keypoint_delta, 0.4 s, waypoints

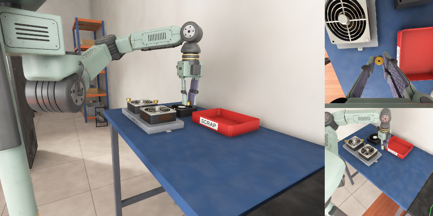R 103 135 685, -1 100 -1, 91 1 42, 20. Base. Camera 255, 0 24 97, 100 -1 0

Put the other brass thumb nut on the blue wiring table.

R546560472503500520497500482 B500500500
